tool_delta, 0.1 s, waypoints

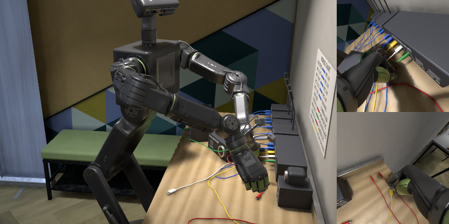R 285 644 1047, 29 94 18, 34 8 -94, 0, tips 10 46 123, 21 48 123, 7 44 68, -10 41 61, -22 40 55. L 361 777 1446, 13 99 -2, -37 3 -93, 0, tips 14 -42 125, 17 -51 125, 6 -45 63, -10 -43 56, -22 -42 51. Base. Camera 794, 0 35 94, 100 0 0

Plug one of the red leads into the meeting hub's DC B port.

R500500500t502501501i501500500m499500501r500500501l500500500 L500499501500500500501t502485495i502514495m500501500r500499500l500500501 B500500500
